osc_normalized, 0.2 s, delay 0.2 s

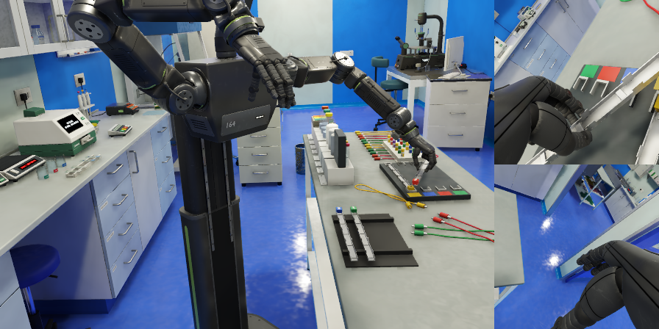R 507 -273 483, 0 0 -100, 100 0 0, 81, tips 13 -10 103, 18 89 104, 3 90 105, -11 90 102, -24 88 86. L 394 600 79, 0 -1 -100, -96 -27 0, 14, tips 13 -26 104, 20 -53 105, 5 -52 105, -8 -36 47, -18 -35 43. Base. Camera 1050 -807 614, -72 62 -32, 67 74 -6

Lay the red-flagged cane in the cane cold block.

[0.000, 0.000, 0.000, 0.000, 0.000, 0.000, -1.00, 0.000, 0.000, 0.000, 0.000, 0.000, 0.000, 0.000, 0.000, 0.000, 0.000, 0.000, 0.000, 0.000, 0.000, 0.000, -0.041, 0.139, -0.009, 0.002, -0.011, 0.227, 0.99, 0.000, 0.000, 0.000, 0.000, 0.000, 0.000, 0.001, 0.007, -0.001, 0.000, 0.000, 0.000, 0.000, 0.000, 0.000, 0.000, 0.000, 0.000]
